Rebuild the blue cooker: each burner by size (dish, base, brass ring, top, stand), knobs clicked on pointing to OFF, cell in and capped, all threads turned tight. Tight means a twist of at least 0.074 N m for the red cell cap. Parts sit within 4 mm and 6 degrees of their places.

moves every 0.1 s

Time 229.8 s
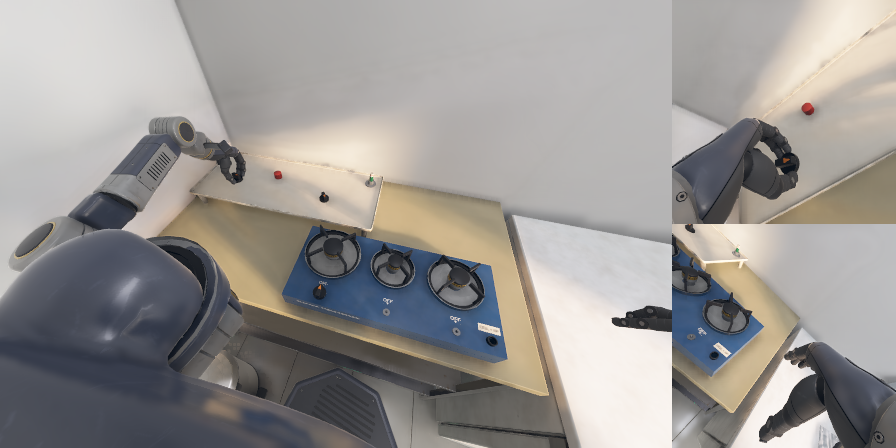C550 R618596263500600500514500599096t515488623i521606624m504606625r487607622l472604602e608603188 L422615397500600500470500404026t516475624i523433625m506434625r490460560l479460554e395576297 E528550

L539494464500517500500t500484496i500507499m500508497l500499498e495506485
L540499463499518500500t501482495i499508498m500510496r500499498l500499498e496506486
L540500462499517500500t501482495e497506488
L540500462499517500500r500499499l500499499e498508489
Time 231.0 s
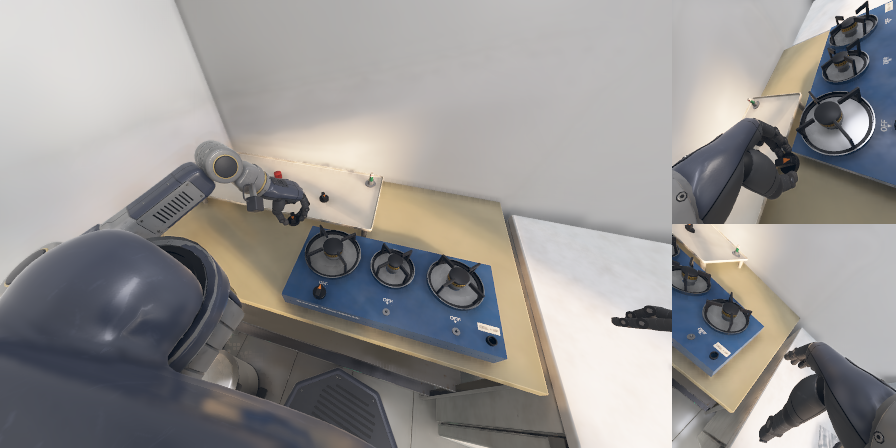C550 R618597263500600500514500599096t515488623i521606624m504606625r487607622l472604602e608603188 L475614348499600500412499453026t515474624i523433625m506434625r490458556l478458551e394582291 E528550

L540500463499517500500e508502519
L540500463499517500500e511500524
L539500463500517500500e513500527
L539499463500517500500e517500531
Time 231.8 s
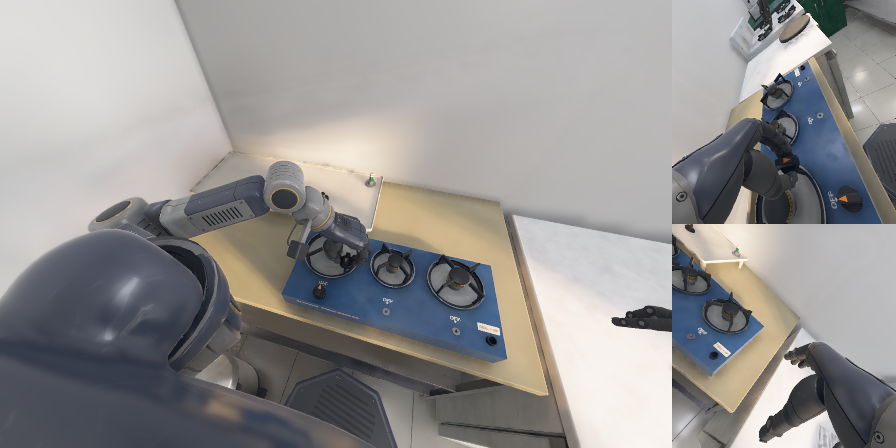C550 R618597263500600500514500599096t515488623i521606624m504606625r487607622l472604602e608603188 L510614316498600501400498504026t515474624i523433625m506434625r490458556l478458551e410581317 E528550

L539500463499517500500e546497538
L538503464499516500500e549501533
L536508466500515499500e549502526
L527516473500512499500
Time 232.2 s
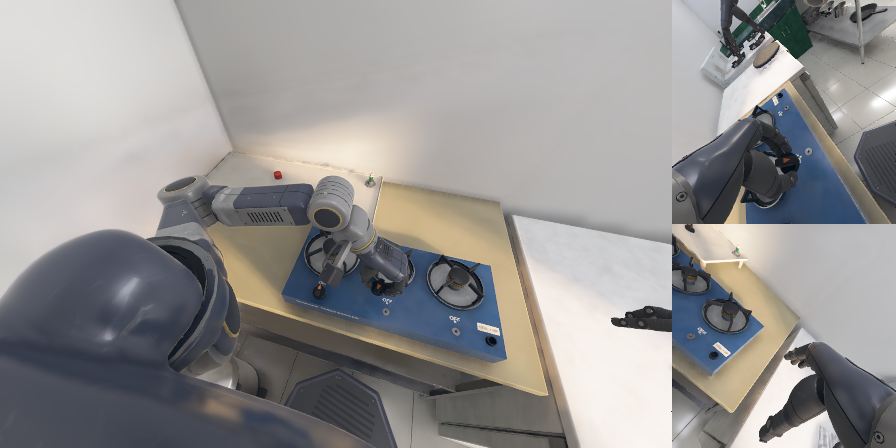C550 R618597263500600500514500599096t515488623i521606624m504606625r487607622l472604602e607603188 L527616300498600501404498529026t515474624i523433625m506434625r490458556l478458551e431581332 E528550

L517520482500508499500
L508518491
L501513497
L498507500
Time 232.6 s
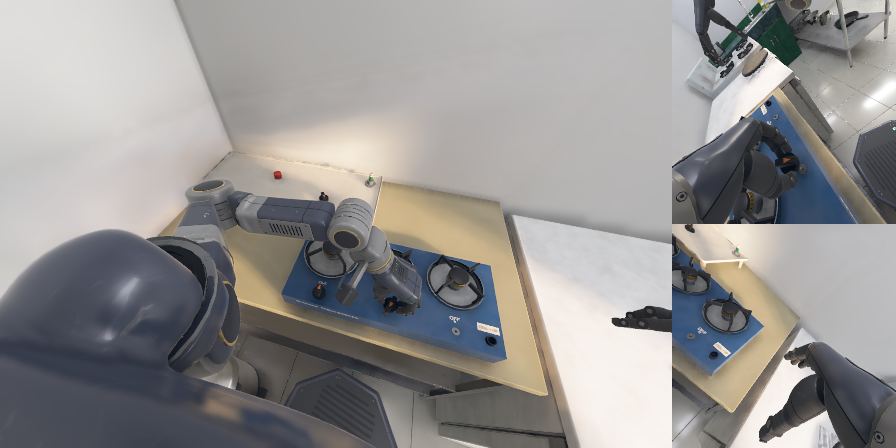C550 R618597263500600500514500599096t515488623i521606624m504606625r487607622l472604602e607603188 L532623295498600501407498536026t515474624i523433625m506434625r490458556l478458551e438585333 E528550

L499502500500500500500
hold
hold
hold
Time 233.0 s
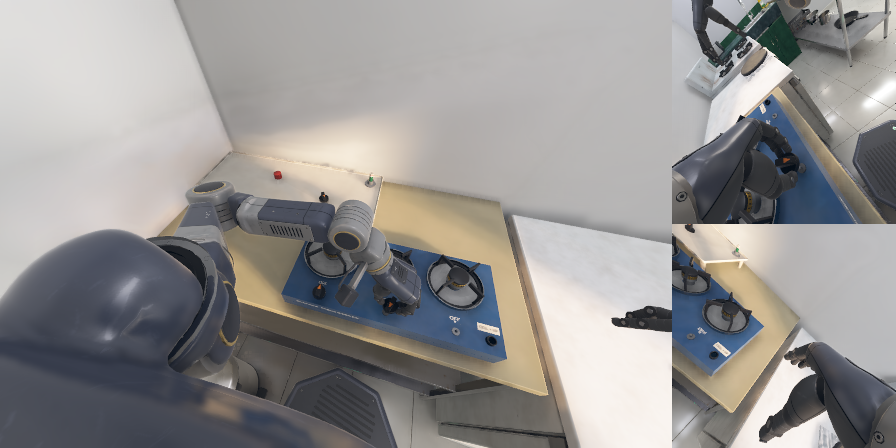C550 R618597263500600500514500599096t515488623i521606624m504606625r487607622l472604602e607603188 L532624295498600501407498536026t515474624i523433625m506434625r490458556l478458551e438585333 E528550

hold
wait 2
L498500500
L497500500
hold
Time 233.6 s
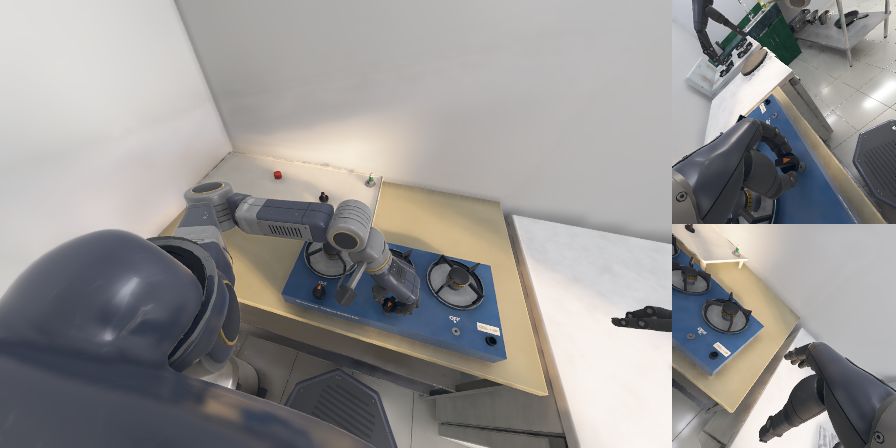C550 R618597263500600500514500599096t515488623i521606624m504606625r487607622l472604602e607603188 L532624296498600501407498535026t515474624i523433625m506434625r490458556l478458551e437585332 E528550

hold
hold
L499503499
L499507499501500499500
L498511499
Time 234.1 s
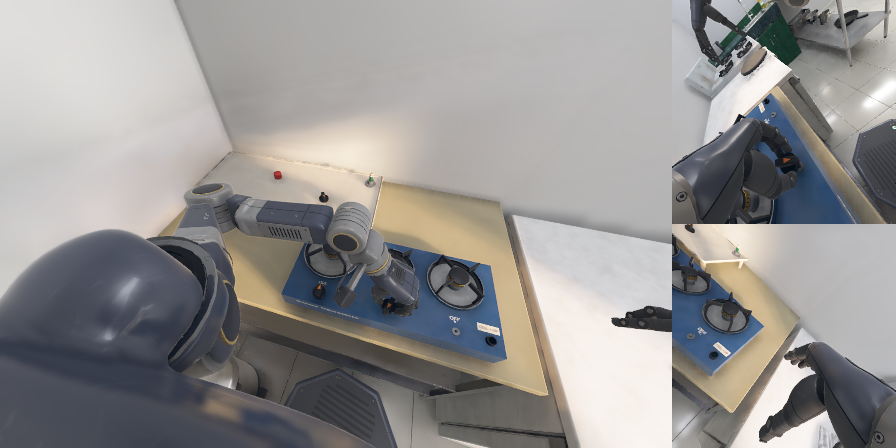C550 R618597263500600500514500599096t515488623i521606624m504606625r487607622l472604602e607603188 L532626295499600501407498535026t515474624i523433625m506434625r490458556l478458551e436586332 E528550

L498513499
L498513499
L499510499
L499507499
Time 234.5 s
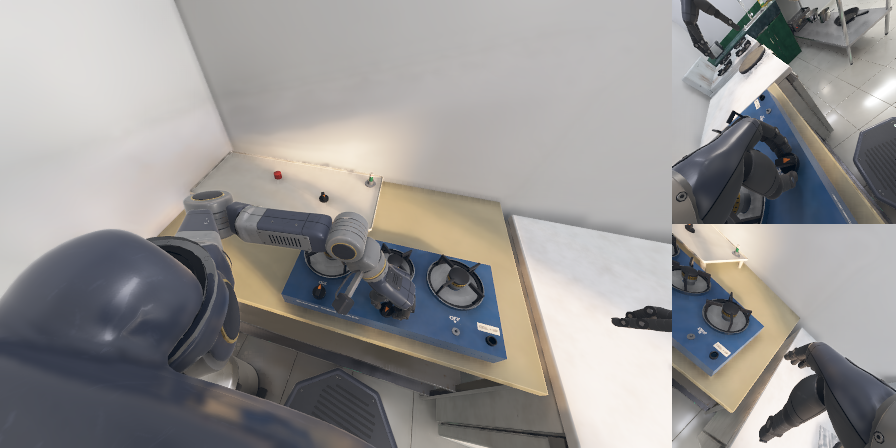C550 R618597263500600500514500599096t515488623i521606624m504606625r487607622l472604602e607603188 L532631295499600501407499535026t515474624i523433625m506434625r490458556l478458551e435589330 E528550

L499506499
hold
hold
L498501500501520500500
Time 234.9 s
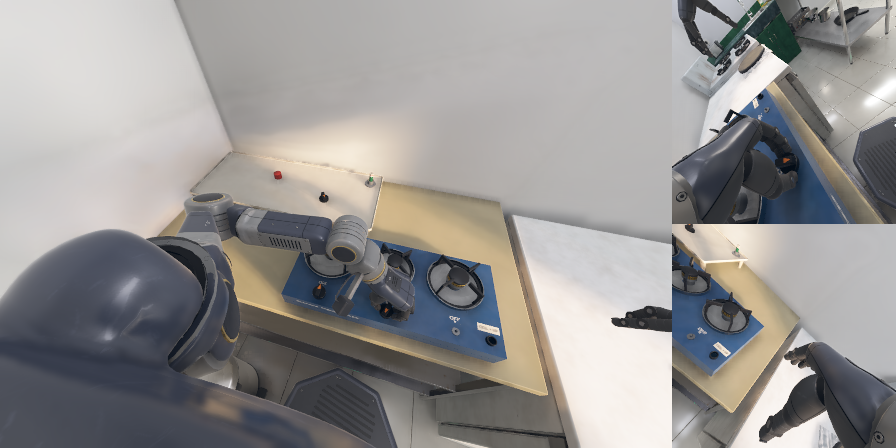C550 R618597263500600500514500599096t515488623i521606624m504606625r487607622l472604602e607603188 L532633295499600501407499535026t515475624i523433625m506434625r490458556l478458551e435590330 E528550

L499501500500539501500
L499500500500545501500
L499500500499546501500
L499500500499547501500
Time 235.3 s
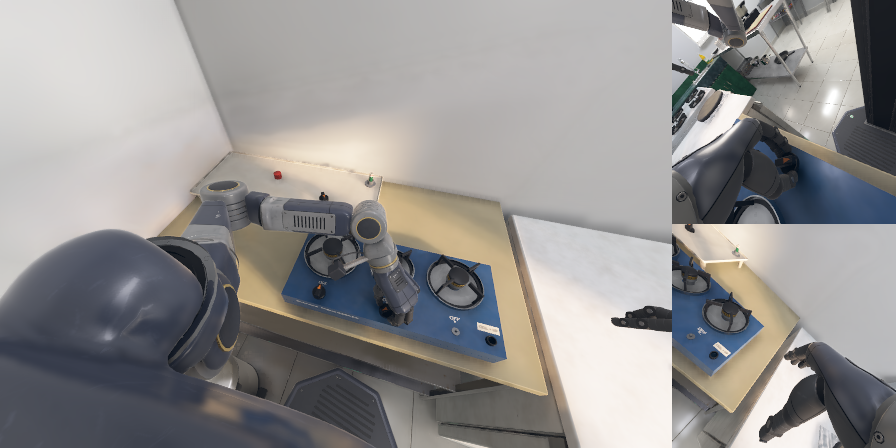C550 R618597263500600500514500599096t515488623i521606624m504606625r487607622l472604602e607603188 L531633295499600502445498584026t516474624i523433625m506434625r490458556l478458551e446586335 E528550

L499500500500547501500e545492509
L499500500500547501500
L499500500500546501500e547488504
L499500500500546501500
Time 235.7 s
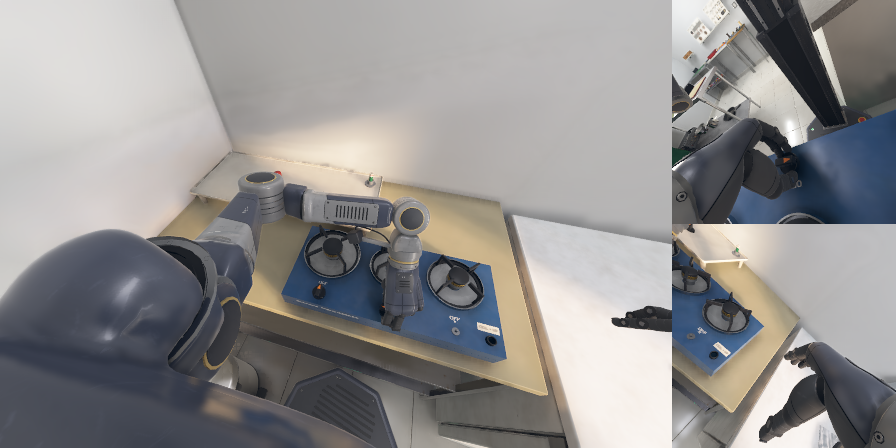C550 R618597263500600500514500599096t515488623i521606624m504606625r487607622l472604602e607603188 L531633295500600502512498599026t516474624i523433625m506434625r490458556l478458551e465582338 E528550

L499500500500543501500t500486497i499506499m500508498e543490497
L499499500500526501500t500495499i500502499m500503499
L499499500500509501500t500501500i500499500m500499500
L498500500t500502500i500498500m500498500
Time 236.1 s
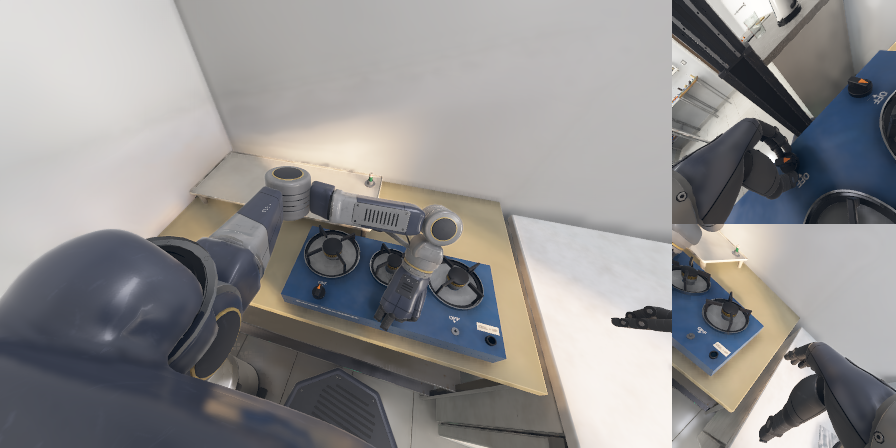C550 R618597263500600500514500599096t515488623i521606624m504606625r487607622l472604602e607603188 L531633295499600502551499586028t516475624i524432625m507433625r490458556l478458551e476579337 E528550

Lt500503500i500497500m500497500
Lt500504500i500496500m500496500
L499499500t500504500i500495500m500494500r500500503l501502502
L499495500499500499500i500497500r500501504l500501503
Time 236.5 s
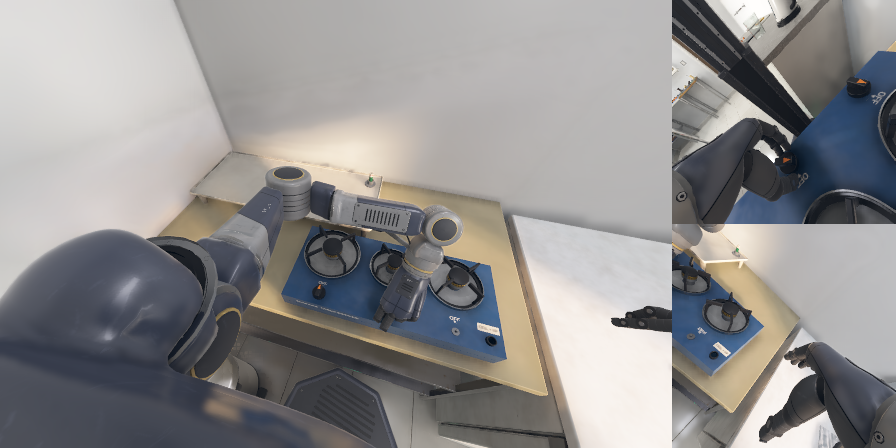C550 R618597263500600500514500599096t515488623i521606624m504606625r487607622l472604602e607603188 L531633295499600502551499586036t515479624i524427625m506428625r490458557l478458551e477579337 E528550

L498491499498496499500r500500505l500501504
L497494499499477499500r500501504l500501503e477501504
L498498500500458499500r500500504l501503504e458507504
L498500500500449499500r500500502l501502503
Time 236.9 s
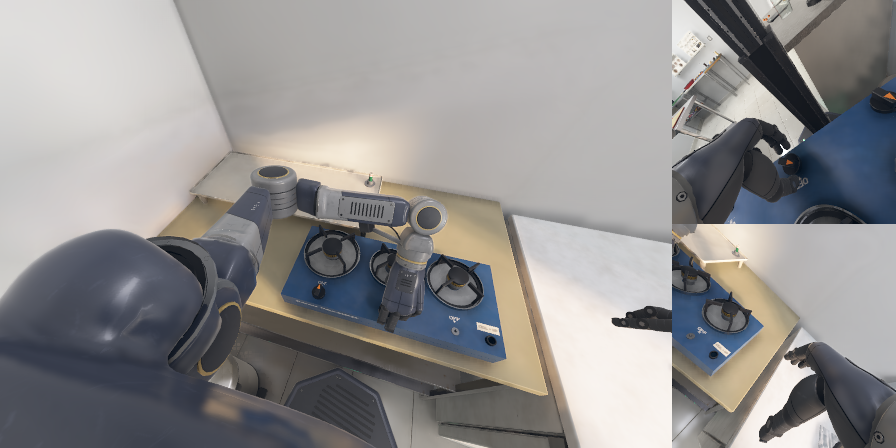C550 R618597263500600500514500599096t515488623i521606624m504606625r487607622l472604602e607603188 L531630295500600501521499598040t515480624i524426625m506425625r490459562l478461556e466580338 E528550

L498500500500447499500r500500502e447511496
L498499499500447500500r500500502l500500501
L499499499499447500500l500500501e452505490
L499499499500449499500r500501501
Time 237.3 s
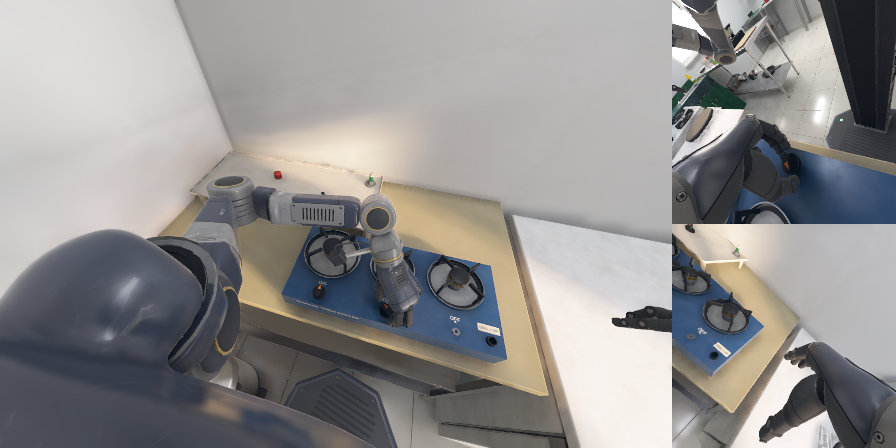C550 R618597263500600500514500599096t515488623i521606624m504606625r487607622l472604602e607603188 L531630295500600500443499582040t515480624i524426625m506425625r490459565l479462558e445584335 E528550

L499500499500451500500r500501501l500499501e467507488
L499500498499452500500e478532478
L499500499500452500500e489544474
L500500500501451500500
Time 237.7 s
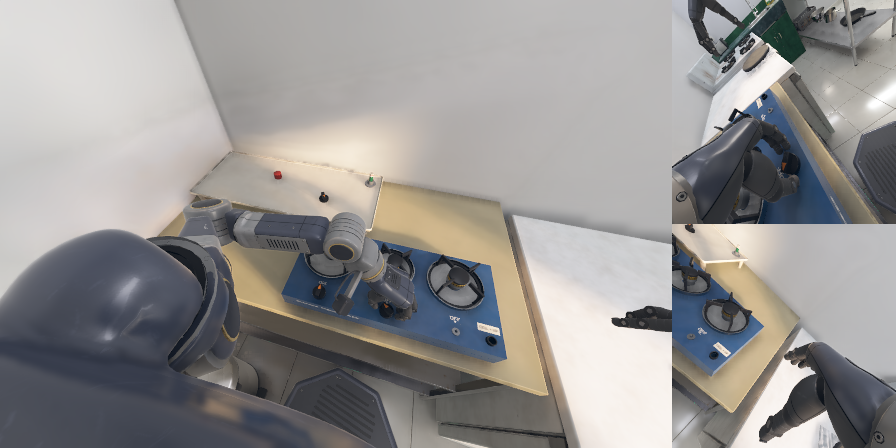C550 R618597263500600500514500599096t515488623i521606624m504606625r487607622l472604602e607603188 L531631295499600500403500523040t515480624i524426625m506425625r490460566l478461559e434595327 E528550

L500500500501449500500
L500499500501448500500t500495500i500507500m500505500
L500499500501447500500i500510500
L499500500501459500500i500504500m500505500
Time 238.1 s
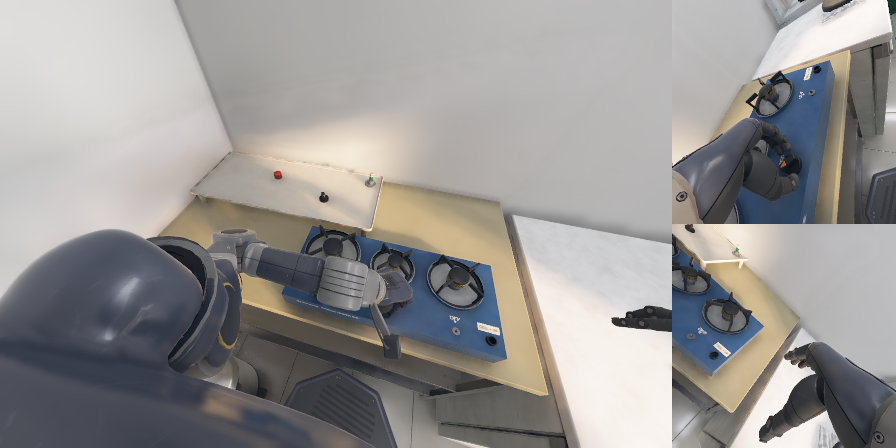C550 R618596263500600500514500599096t515488623i521606624m504606625r487607622l472604602e608603188 L532630295501600500415500448032t515477624i524432625m506429626r490460566l478461559e447610320 E528550

L498501499501480501500t500496500i500504500m500506500
Lt500496500m500505500
L498501500500499501500m500504500
L498500500500500500500t499496500i500504500m500506500
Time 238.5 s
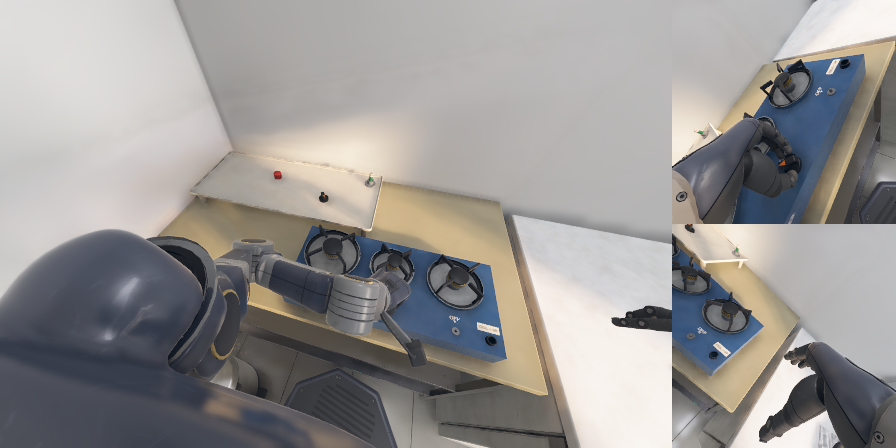C550 R618597263500600500514500599096t515488623i521606624m504606625r487607622l472604602e607603188 L531630295500600500425500434024t516473624i524435625m506434626r490460566l478461559e453614318 E528550

Lt499496500i500504500
Lt500496500i500504500m500506500
Lt500496500i500505500m500506500
Lt500495500i500504500m500506500
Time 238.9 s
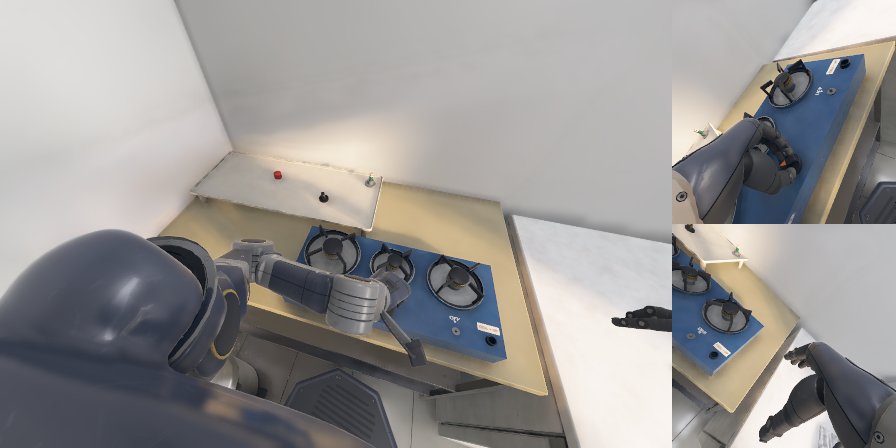C550 R618597263500600500514500599096t515488623i521606624m504606625r487607622l472604602e607603188 L531630295500600500425500434013t515468624i524440625m506441626r490460566l478461559e453614318 E528550

Lt500495500i500505500m500501499
Lt500495500i499500500
Lt500496498i499503499m500504498
Lt501490496i499506497m499509497r500500498l501500498
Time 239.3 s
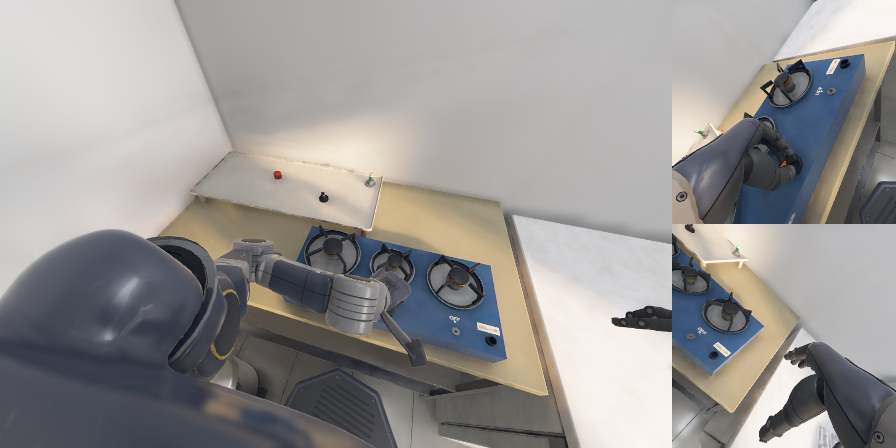C550 R618597263500600500514500599096t515488623i521606624m504606625r487607622l472604602e607603188 L531630295500600500425500434009t515465625i524441626m507442625r490460566l478461559e453613318 E528550

Lt502484493i498510496m499512495r500500497
L499500500500510500500t502483494l501500497
L499500499500528500500m499509496r500500497
L498500499500540500500r500500497l501500498
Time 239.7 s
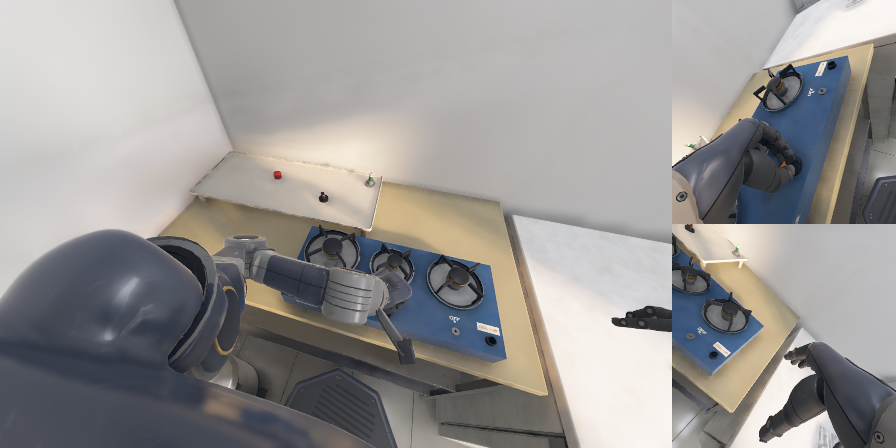C550 R618597263500600500514500599096t515488623i521606624m504606625r487607622l472604602e607603188 L531630295500600500414500450006t515465624i523443625m506444625r491460563l479461556e446610319 E528550

L497500499500543500500l500500498
L498500499499544500500i499509497r499500497l500500498
L498501500499544501500
L498500500499534500500r500499497l500499498
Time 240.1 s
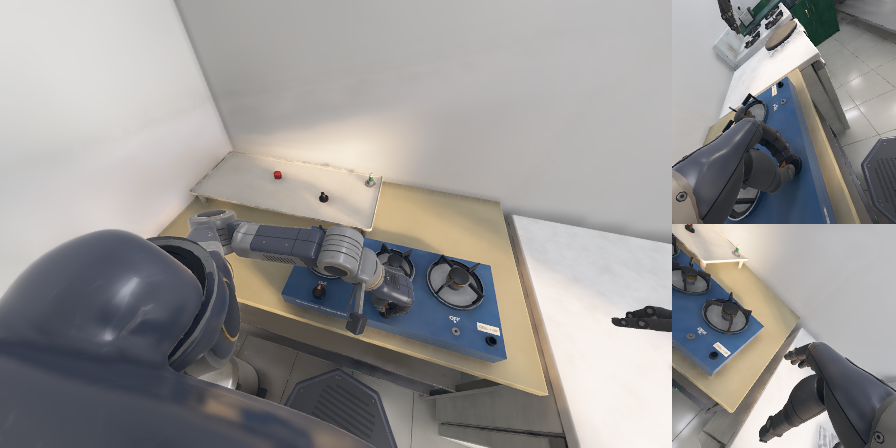C550 R618597263500600500514500599096t515488623i521606624m504606625r487607622l472604602e607603188 L531630295499600500401499513006t515464624i523442625m506444625r490460559l479461554e435596326 E528550

L498500500500516499500
L498500500500504499500
Lt501484494r499499498l500499498
hold
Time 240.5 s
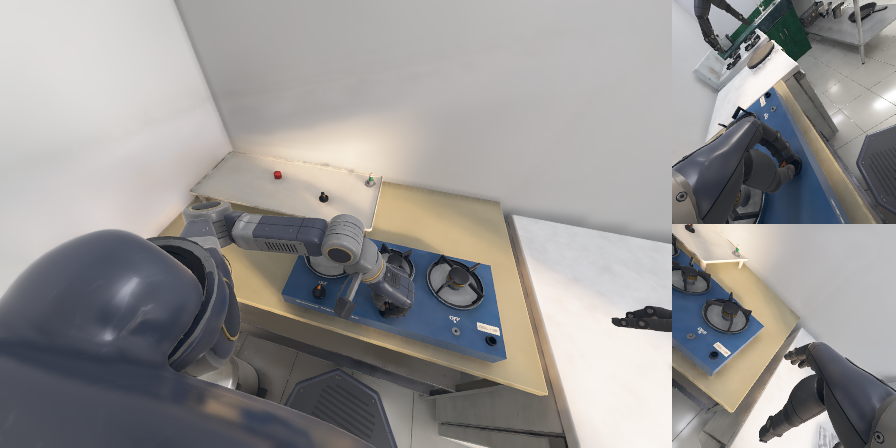C550 R618597263500600500514500599096t515488623i521606624m504606625r487607622l472604602e607603188 L531630295501600500404501527006t515464624i523442625m506444625r490459557l479459552e434594327 E528550

L498500500500503501500
L498501500500508501500r500498499l500499499e502493505
L498503500500509500500
L498507499500505500500
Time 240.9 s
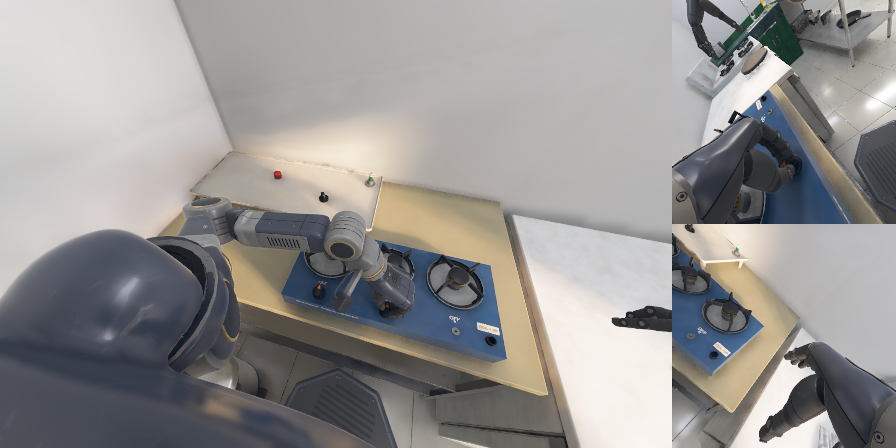C550 R618597263500600500514500599096t515488623i521606624m504606625r487607622l472604602e607603188 L531630295501600500407501536006t515464624i523443625m506444625r490457556l478458551e434592328 E528550

L498510500
L498512500
L497513500
hold
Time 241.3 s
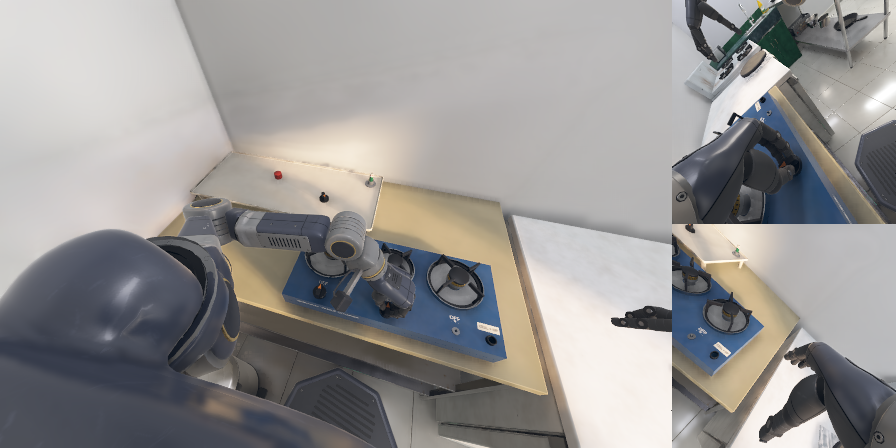C550 R618597263500600500514500599096t515488623i521606624m504606625r487607622l472604602e608603188 L532631296502600500407501537006t515465623i523443625m505445625r490457555l478458550e434592329 E528550

L497511500
L497506500
L497502500
L497499500
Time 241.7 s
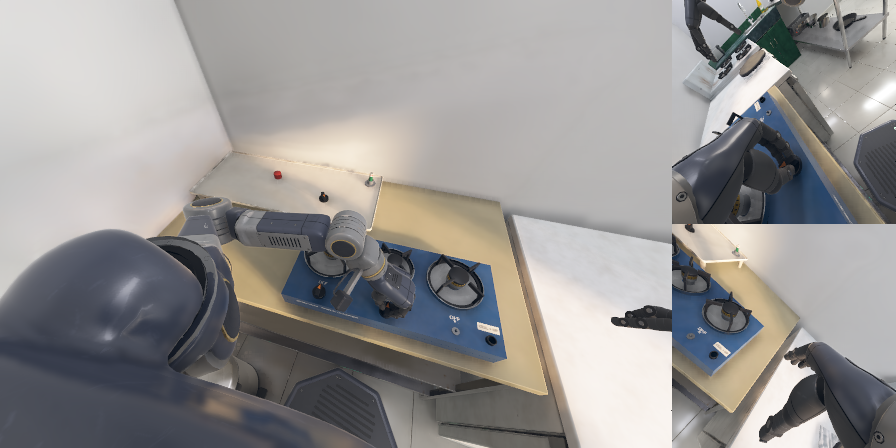C550 R618597263500600500514500599096t515488623i521606624m504606625r487607622l472604602e607603188 L531630295500600500407501537006t515465623i523443625m506445625r490457555l478458550e434592329 E528550

L497497500
hold
hold
L498499500500494500500t501488496i499507497m500508496
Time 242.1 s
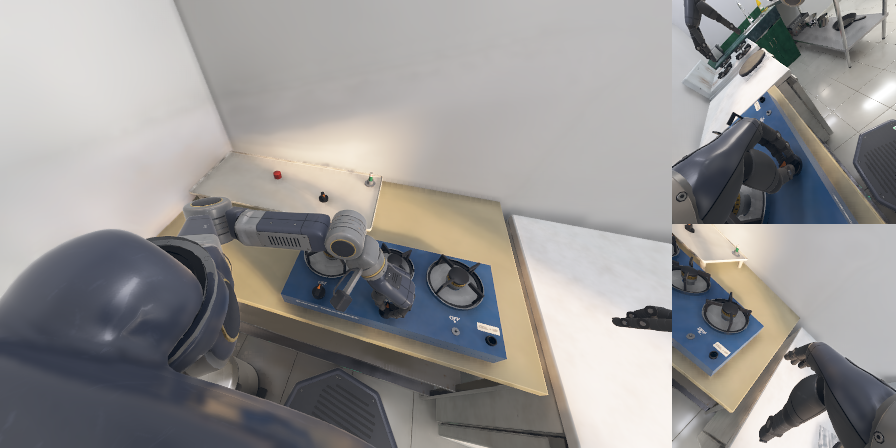C550 R618596263500600500514500599096t515488623i521606624m504606625r487607622l472604602e607603188 L531630295500600500407500536006t515464624i523442625m506444626r490457555l478458550e434592328 E528550

L498499500500490500500t500496499i500502499m500503499
L498499500501492500500t500501500i500499500m500499500
L498499500t500502500i500497500m500498500
L498498500t501503499i500496500m500497499
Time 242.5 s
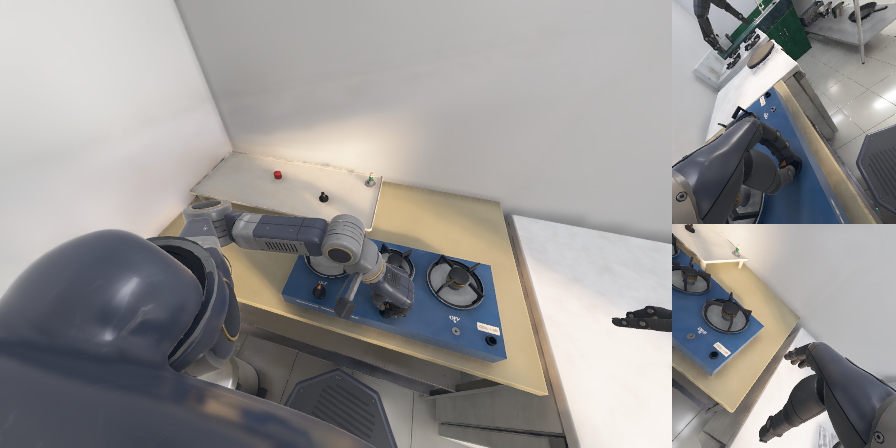C550 R618596263500600500514500599096t515488623i521606624m504606625r487607622l472604602e607603188 L531630295500600500404500527011t514466624i524440625m506441626r490457555l478458550e434593328 E528550

L498496500t501504500i500496500m499497499
L499490499t500502500
L499482500t500503500i500496500m500494500r500501501l500501501e503489507
L496472508t500512501i500488500m500486500r500501502l501503503e499482509
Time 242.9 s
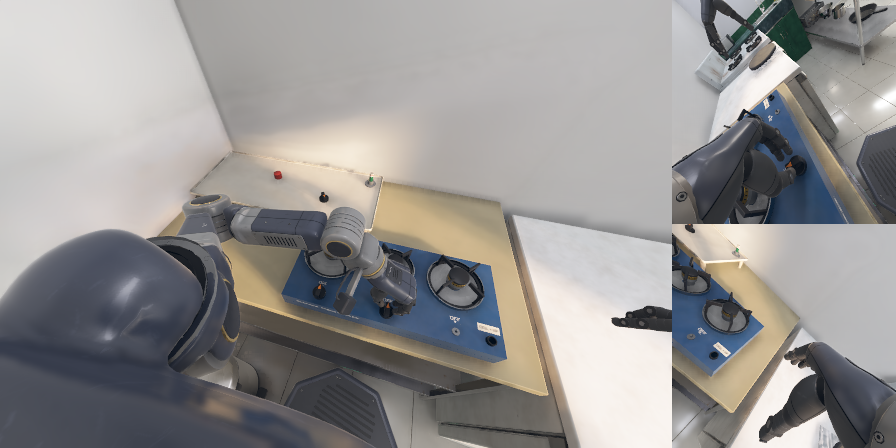C550 R618597263500600500514500599096t515488623i521606624m504606625r487607622l472604602e607603188 L531624296500600500404500527019t515470623i524435625m505436625r490457556l478459551e435591329 E528550

L491466518500501500500t500512501m501487500r500502506l500501504
L485472531r500501504l501501506
L481483543499501500500t500504500i500497500r500502507l501501505
L479493549499501500500t500502500r500501505l500500503
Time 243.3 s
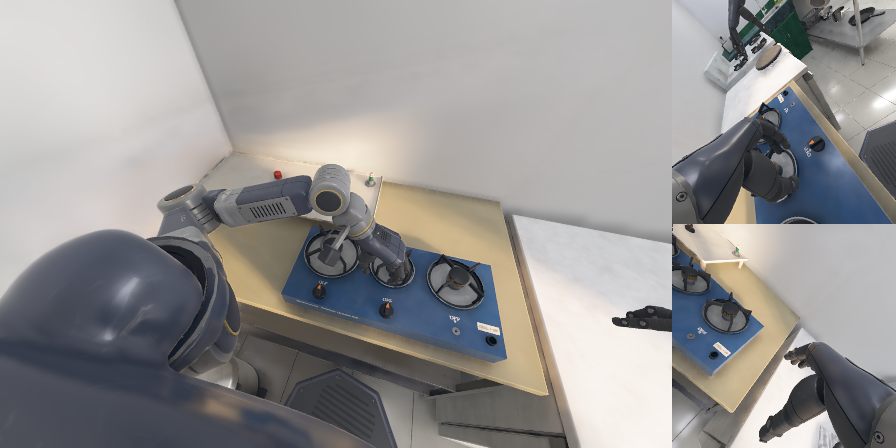C550 R618596263500600500514500599096t515488623i521606624m504606625r487607622l472604602e608603188 L525614312500600500404500529041t515481624i524425625m506425625r490460563l479461557e428584329 E528550

L478498550500502500500r500501504l500500502
L478500550r500500502l500500502e486497492
L479500550
L479500550501501501500
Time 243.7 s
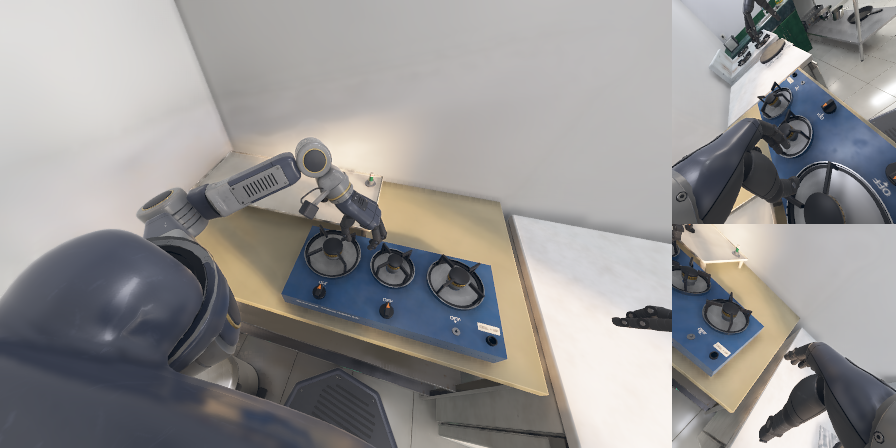C550 R618596263500600500514500599096t515488623i521606624m504606625r487607622l472604602e608603188 L516614334500600500405501530042t515482624i524425625m506425625r490460566l478461559e421584324 E528550

L478500549501502501500
L478500549500502500500e501493503
L479500549500502500500e504491506
L479499550e508490509
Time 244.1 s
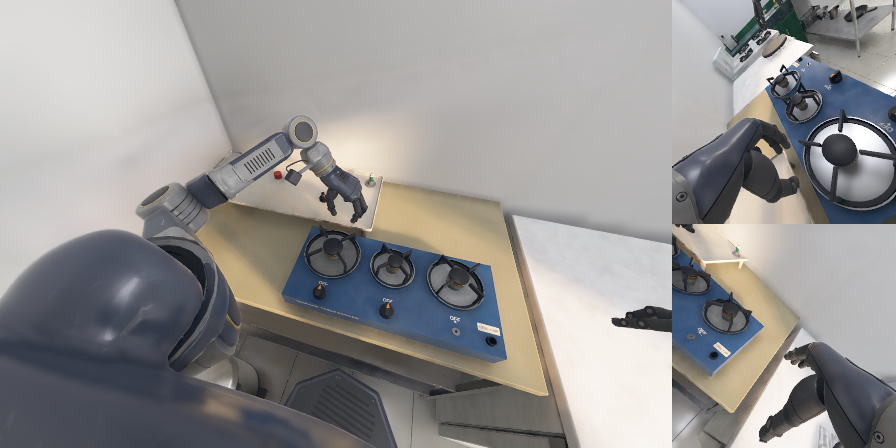C550 R618597263500600500514500599096t515488623i521606624m504606625r487607622l472604602e607603188 L506614356500600499406500533042t515482624i524425625m506425625r490460566l478461560e421582326 E528550

L479499550501501500500e511489511
L479500550501501500500
L479500549501502500500
L479503548
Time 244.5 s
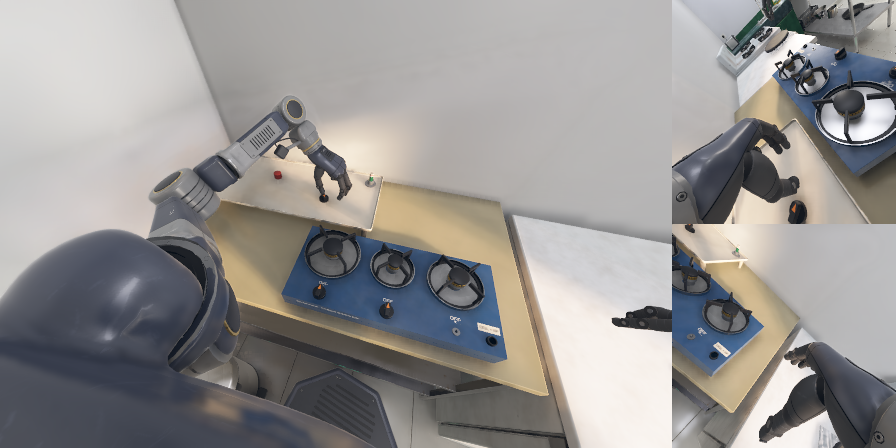C550 R618596263500600500514500599096t515488623i521606624m504606625r487607622l472604602e608603188 L497614379501600500406501535042t515482624i524425625m506425625r490460566l478461560e427577331 E528550

L480507545500501501500
L484515535
L489521523
L494519511
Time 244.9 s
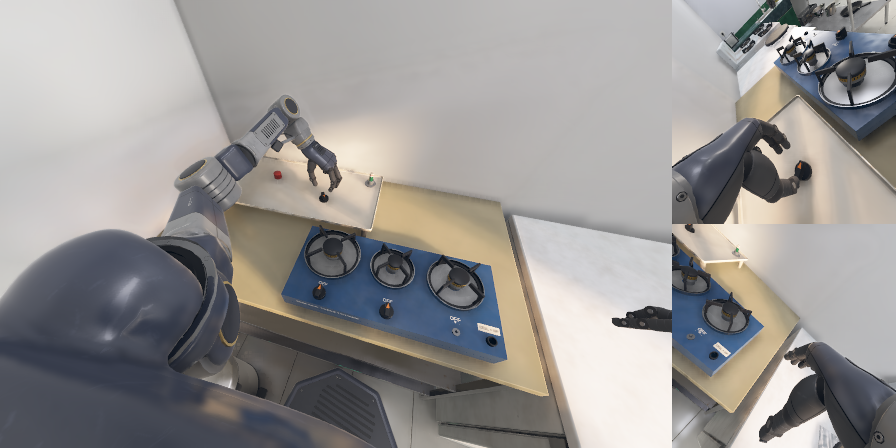C550 R618596263500600500514500599096t515488623i521606624m504606625r487607622l472604602e607603187 L491621392500600499407500536042t515482624i524425625m506425625r490460566l478461560e438574336 E528550

L498513502501500500500
L499507499
hold
hold
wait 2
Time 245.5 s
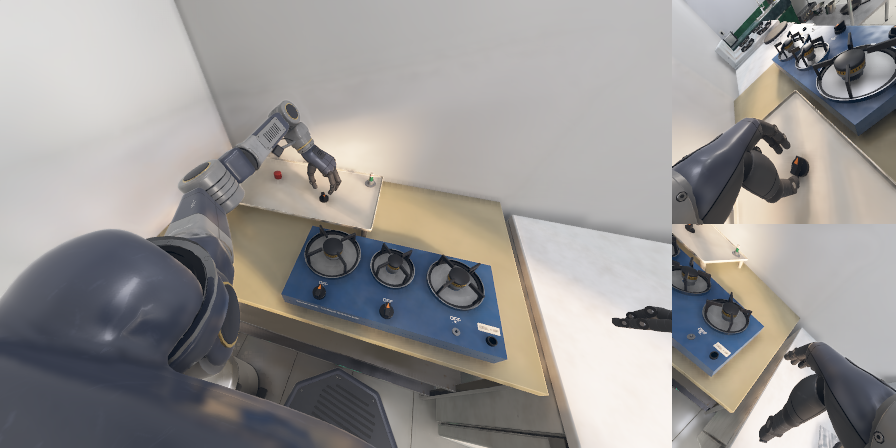C550 R618596263500600500514500599096t515488623i521606624m504606625r487607622l472604602e607603187 L491624393500600500407500536042t515482624i524425625m506425625r490460566l478461560e439576336 E528550

hold
hold
L500499498e500496501
hold
hold
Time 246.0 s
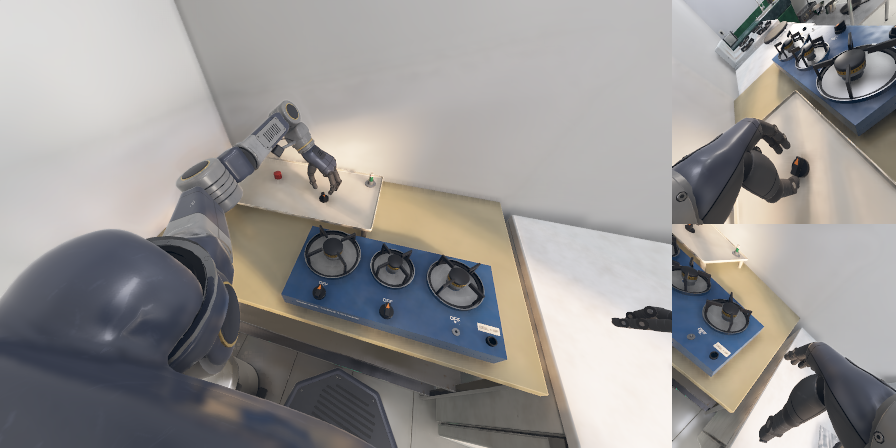C550 R618597263500600500514500599096t515488623i521606624m504606625r487607622l472604602e607603187 L491624393500600500407500536042t515482624i524425625m506425625r490460566l478461560e439575336 E528550

hold
L500505499500501500500
L500511498
L500517498
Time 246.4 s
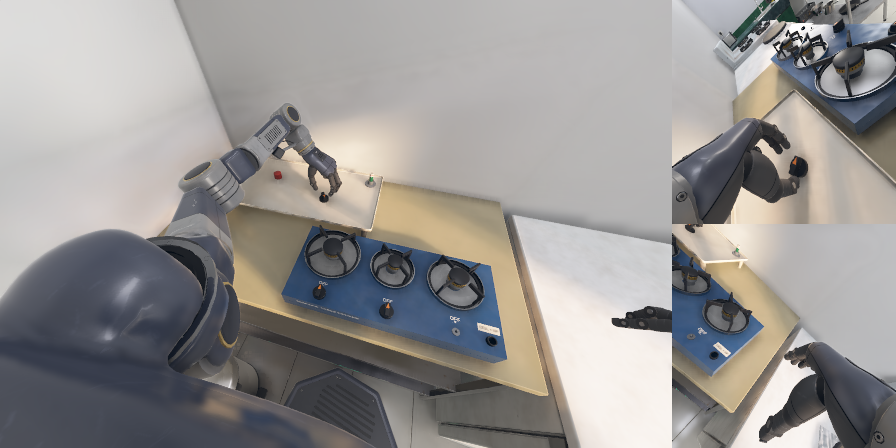C550 R618597263500600500514500599096t515488623i521606624m504606625r487607622l472604602e607603187 L492627392500600500407500537042t515482624i524425625m506425625r490460566l478461560e439576336 E528550

L499520499t500495500i500504500m500504500
L500516499i500505500m500505500
L500509499t500495500i500505500m500505500
L499504499t500496500i500505500m500505500
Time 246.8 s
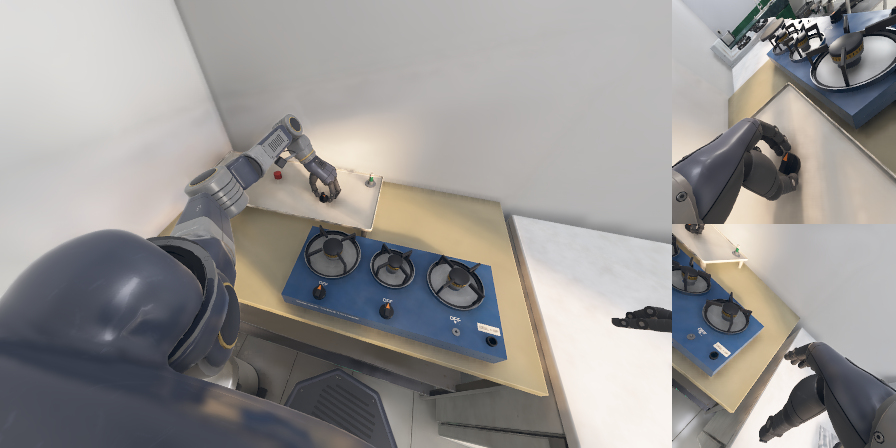C550 R618597263500600500514500599096t515488623i521606624m504606625r487607622l472604602e607603187 L492633392500600500407500537033t515477624i524430625m506429625r490460566l478461560e441579335 E528550

Lt500496500i500505500m500505500
Lt500496500i500505500m500505500
L500500499t500501500i500499500m500505500
Lt501495499i499502499m500502499
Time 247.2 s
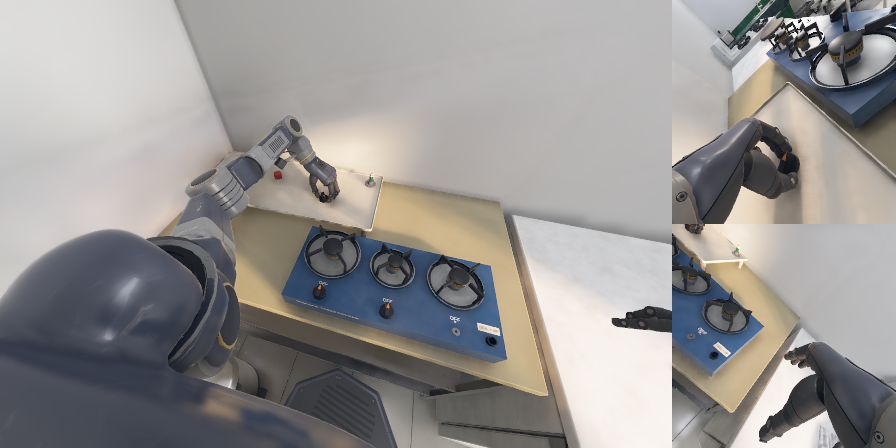C550 R618597263500600500514500599096t515488623i521606624m504606625r487607622l472604602e607603188 L492634393500600500407500537028t515476625i524433626m506433626r490460566l478461560e441579335 E528550

Lt501487497i499505499m500504498r500499498l501500498
Lt501481495i499508498m500506497r500500497
Lt501486497i499507499m500505498l501500497
L499495498t501486497i499508498m500506498r500500497
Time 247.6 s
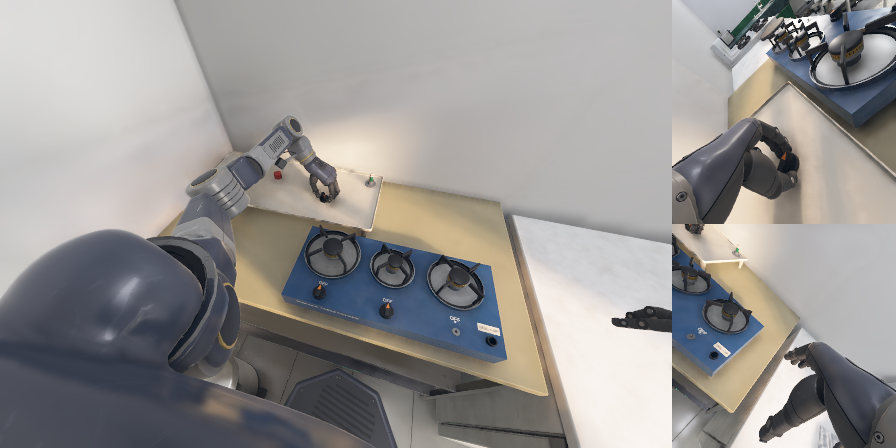C550 R618597263500600500514500599096t515488623i521606624m504606625r487607622l472604602e607603187 L492634393500600500407500537026t515474624i524433625m506434625r490460563l479461557e441579335 E528550

L499488498r500500497l501500498
L501476497m500507498r500500497l501500498
L503464494500499500500t501485496r500500497l500500498e491485501
L509461485500497500500t501484496l500500498
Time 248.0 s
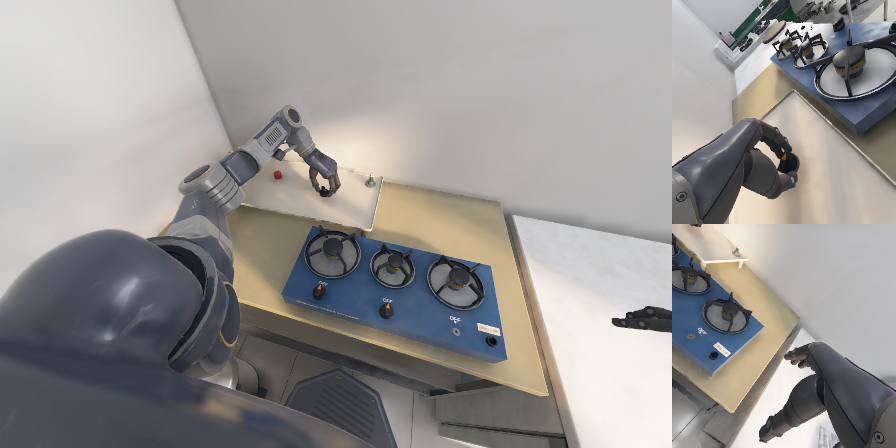C550 R618596263500600500514500599096t515488623i521606624m504606625r487607622l472604602e607603187 L492624391500600500407500536026t515474624i524433625m506434625r490460560l479461555e438576335 E528550

L519466472500495500500i499508498r500499497l500500498
L526477463500493500500m500507497l500499498
L529489459500492500500t501483496i499509498e482507490
L531497457499491500500t501482495m500508497r499499499l500499499e486508491
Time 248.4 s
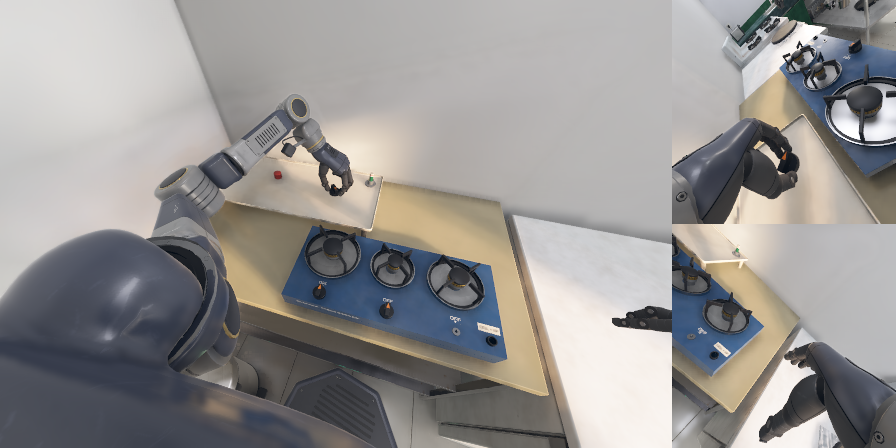C550 R618596263500600500514500599096t515488623i521606624m504606625r487607622l472604602e608603188 L501614380499600500404499529026t515474624i524433625m506434625r491459558l479460552e429576332 E528550

L531499456499491500500t502481495r499499499l500499499e490509492
L531500456499491500500i498510497e494509494
L531499456500491499500r500499499l500499499e498505497
L531500455500491500500e501502500
